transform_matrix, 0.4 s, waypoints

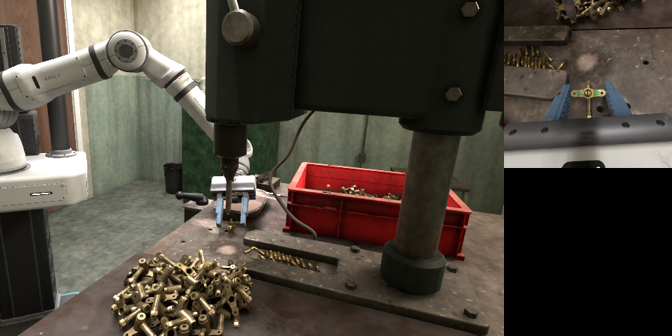R 446 530 30, 71 -35 -62, -51 -85 -11, 48. Camera 1141 238 364, -87 43 -26, 43 90 5
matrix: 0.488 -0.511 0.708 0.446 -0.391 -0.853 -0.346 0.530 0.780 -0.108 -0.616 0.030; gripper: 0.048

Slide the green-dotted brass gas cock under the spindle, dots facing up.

matrix: 0.488 -0.511 0.708 0.444 -0.391 -0.853 -0.346 0.524 0.780 -0.108 -0.616 0.038; gripper: 0.035
